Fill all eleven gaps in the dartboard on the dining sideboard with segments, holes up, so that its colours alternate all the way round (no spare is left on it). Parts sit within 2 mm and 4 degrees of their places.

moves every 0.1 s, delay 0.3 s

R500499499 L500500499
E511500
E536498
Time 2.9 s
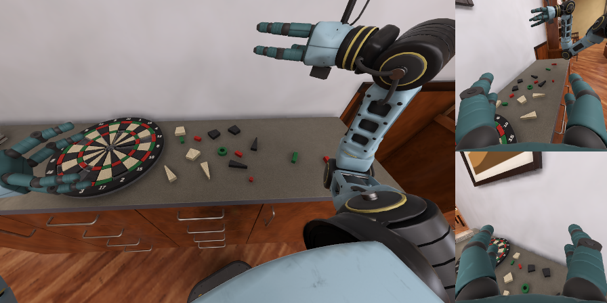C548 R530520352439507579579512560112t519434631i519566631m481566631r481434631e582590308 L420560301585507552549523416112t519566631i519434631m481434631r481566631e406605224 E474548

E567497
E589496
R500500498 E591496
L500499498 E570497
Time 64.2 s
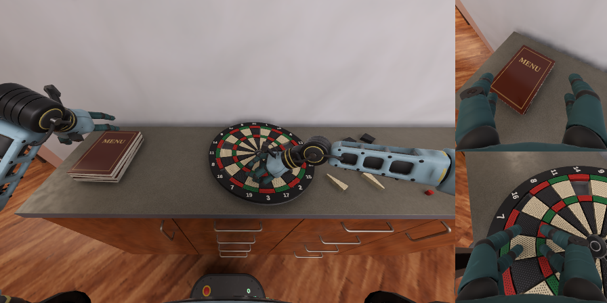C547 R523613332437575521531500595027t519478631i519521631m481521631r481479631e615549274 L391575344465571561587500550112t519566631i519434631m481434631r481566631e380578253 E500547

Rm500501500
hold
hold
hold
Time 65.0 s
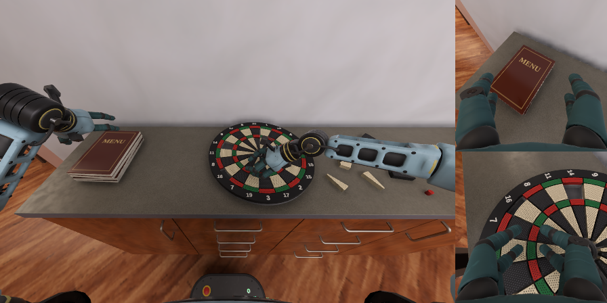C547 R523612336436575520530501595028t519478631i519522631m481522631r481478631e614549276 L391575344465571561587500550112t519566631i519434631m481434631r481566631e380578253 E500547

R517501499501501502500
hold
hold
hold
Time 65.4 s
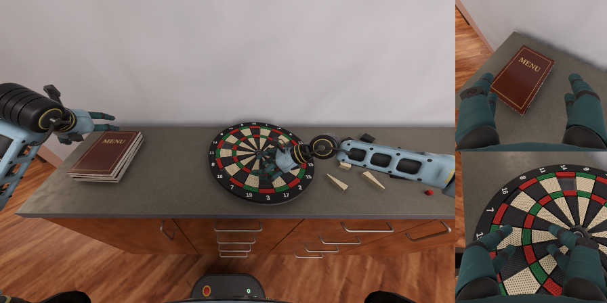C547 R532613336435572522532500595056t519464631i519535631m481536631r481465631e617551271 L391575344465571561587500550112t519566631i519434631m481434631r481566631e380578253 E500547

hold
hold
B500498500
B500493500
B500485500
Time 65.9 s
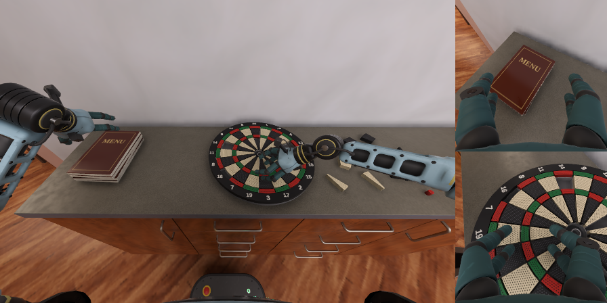C547 R533613336434572522532500595056t519463631i519536631m481536631r481464631e619552269 L391575344465571561587500550112t519566631i519434631m481434631r481566631e380578253 E500547

B500477500
B500469500
B500461500
B500454500
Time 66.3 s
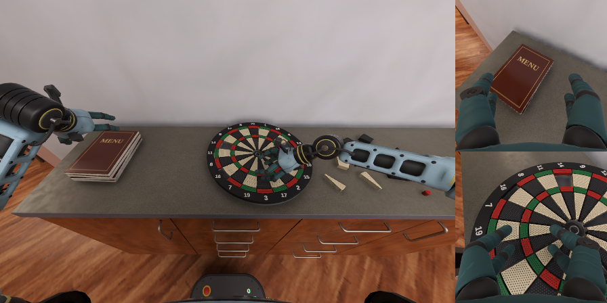C547 R533613336434572522532500595056t519463631i519536631m481536631r481464631e619552269 L391576344465571561587500550112t519566631i519434631m481434631r481566631e381578253 E500547

B500448500
B500443500
B500439500
B500435500
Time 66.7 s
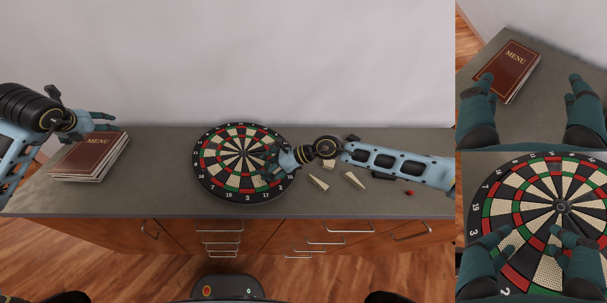C547 R533613336434572522532500595056t519463631i519536631m481536631r481464631e616552269 L391575344465571561587500550112t519566631i519434631m481434631r481566631e378578254 E500547

B501431500
B501428500
B500427500
B500427500
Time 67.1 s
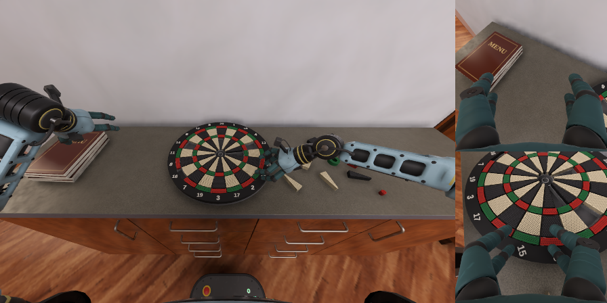C547 R533613336434572522532500595056t519463631i519536631m481536631r481464631e615552269 L391575344465571561587500550112t519566631i519434631m481434631r481566631e377578253 E500547

B500428500
B500429500
B500431500
B500434500
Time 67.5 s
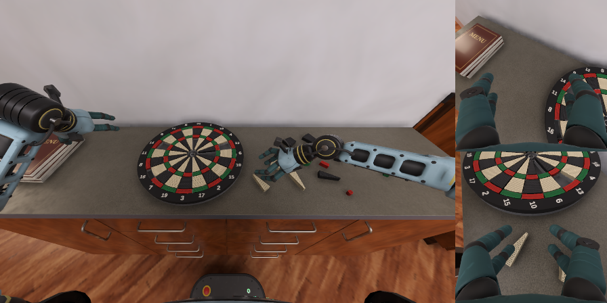C547 R533613336434572522532500595056t519463631i519536631m481536631r481464631e614552269 L391575344465571561587500550112t519566631i519434631m481434631r481566631e376578253 E500547

B500439500
B500444500
B500449500
B500455500
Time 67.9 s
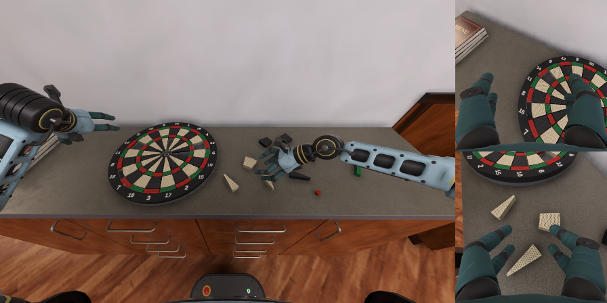C547 R533613336434572522532500595056t519463631i519536631m481536631r481464631e615552269 L391575344464571561587500550112t519566631i519434631m481434631r481566631e377578253 E500547

B500463500
B500470500
B500478500
B500485500
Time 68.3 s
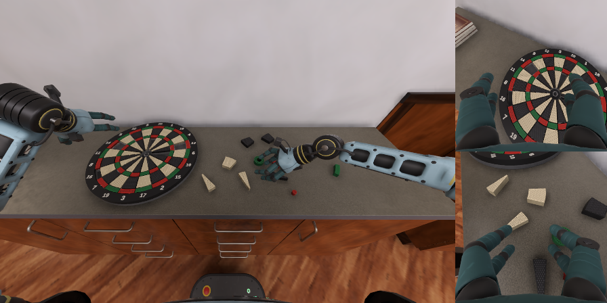C547 R532613336434572522532500595056t519463631i519536631m481536631r481464631e616552269 L391575344464571561587500550112t519566631i519434631m481434631r481566631e378578253 E500547

hold
hold
hold
hold
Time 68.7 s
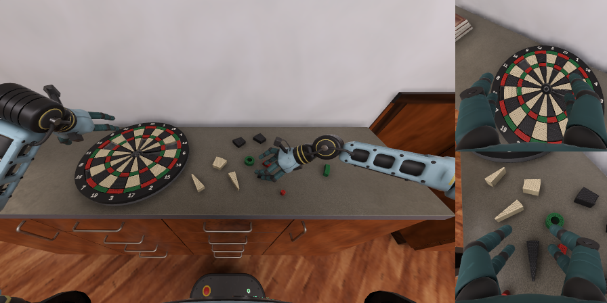C547 R532613336434572522532500595056t519463631i519536631m481536631r481464631e617552269 L391575344464571561586500550112t519566631i519434631m481434631r481566631e379578253 E500547

hold
hold
hold
hold
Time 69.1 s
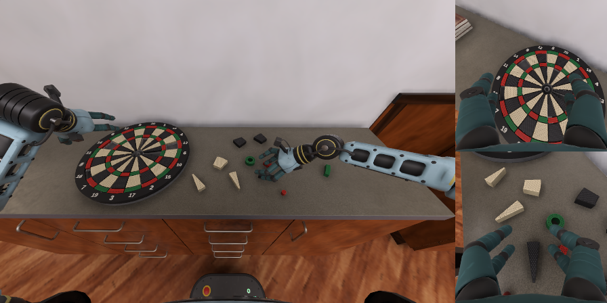C547 R533613336434572522532500595056t519463631i519536631m481536631r481464631e619552269 L391575344465571561587500550112t519566631i519434631m481434631r481566631e381578253 E500547

hold
R503504499t500505500i500495500m500495500r500505500
R506509499t500512500i500488500m500488500r500512500
R509514499t500501500i500498500m500498500r500502500
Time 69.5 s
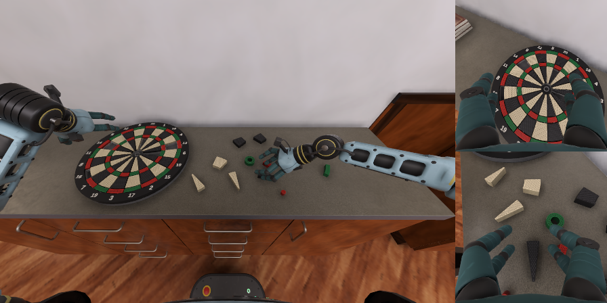C547 R533613336434572522532500595056t519463631i519536631m481536631r481464631e618552269 L391575344465571561587500550112t519566631i519434631m481434631r481566631e380578253 E500547

R509514499t500505500i500492499m500492499r500508499
R506510499t500505500i500495500m500495500r500505500
Rt500505500i500495500r500505500
Rt500504500i500497500r500503500
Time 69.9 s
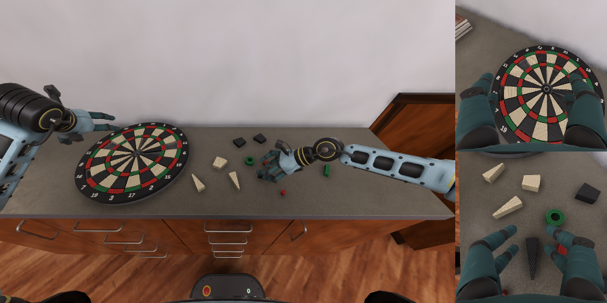C547 R535616336434572522532500595044t519469631i519530631m481530631r481470631e619553269 L391575344465571561587500550112t519566631i519434631m481434631r481566631e380578253 E500547

Rt500503499i500495499m500495499r500505499
Rt500500501i500499500m500499500r500500501
Rt500503499i500495499m500494498r500505499
Rt500500501i500501500m500501500r500499500
Rr500499500
R500503499i500502501
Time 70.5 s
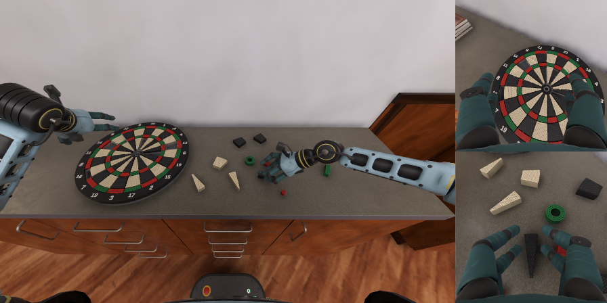C547 R536618336434572522532500595030t519476631i519522630m481522630r481477631e619554268 L391575344465571561587500550112t519566631i519434631m481434631r481566631e380578253 E500547

R500508499
R501510499
R501508499
hold
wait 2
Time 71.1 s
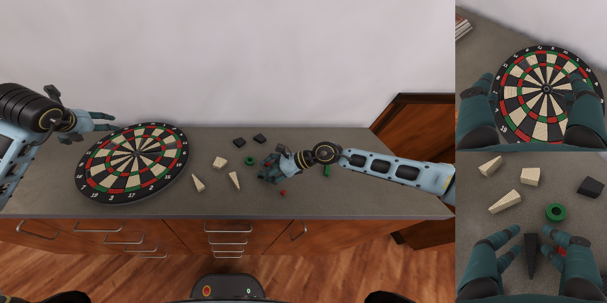C547 R536620337434572522532500595032t519476632i519524631m481524631r481476631e619555269 L391575344465571561587500550112t519566631i519434631m481434631r481566631e380578253 E500547

R500500499t500507500i500494500m500495501r500505501
R500501499t500513500i500488500m500489501r500511501
Rm500488500r500512500
Rt500504498i500494498m500494498r500506498
Rt500505497i500492496m500491496r500509496
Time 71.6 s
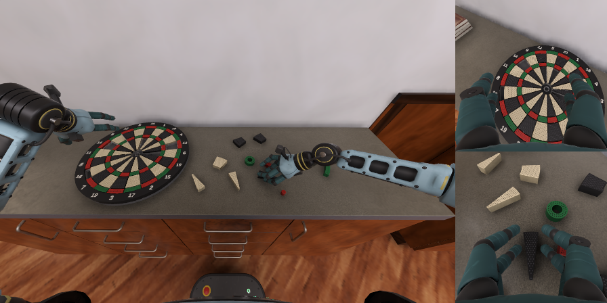C547 R536621337434572522532500595030t519477632i519523631m481523631r481476631e618555269 L391575344465571561587500550112t519566631i519434631m481434631r481566631e380578253 E500547

Ri500493497
Rt500505499i500493498m500490497r500510497
R500497499m500491497r500509497
R500487499i500498500
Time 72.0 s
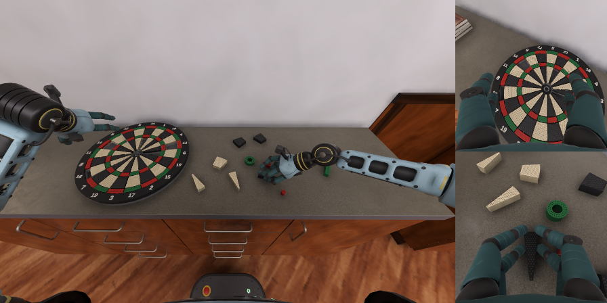C547 R536621337434572522532500595009t519487630i519512630m481516631r481484631e618555269 L391575344465571561587500550112t519566631i519434631m481434631r481566631e380578253 E500547

R498476501500501500500
R489469508502508499500
R479468517503516498500
R473474520504519498500e486478521
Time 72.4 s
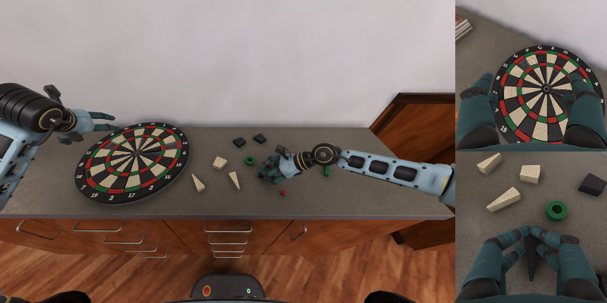C547 R536621337434572522532500595000t519492629i519507628m481516631r481484631e619555269 L391575344465571561587500550112t519566631i519434631m481434631r481566631e380578253 E500547

R474482520503518498500
R476489517503516498500
R478492516503515498500
R478494516503515499500
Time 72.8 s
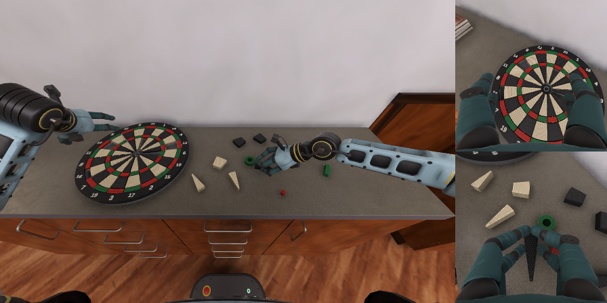C547 R531611341439572533545497589000t519492629i519507628m481516631r481484631e617550272 L391575344464571561587500550112t519566631i519434631m481434631r481566631e380578254 E500547

R479496516503515499500
R478498517502515498500
R478499517502515498500
R478498518503515498500
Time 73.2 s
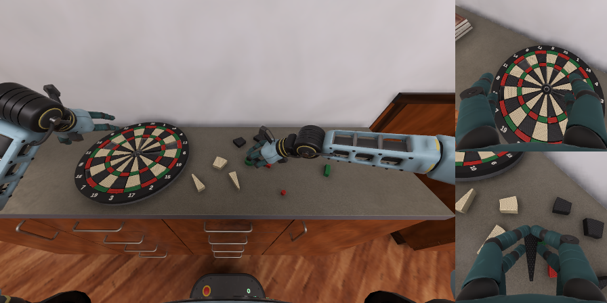C547 R523608348448573545559493580000t519492629i519507628m481516631r481484631e611545279 L391575344465571561587500550112t519566631i519434631m481434631r481566631e380578253 E500547

R478499517503515498500
R478498517503515498500
R478499517502515498500
R478499517502515498500
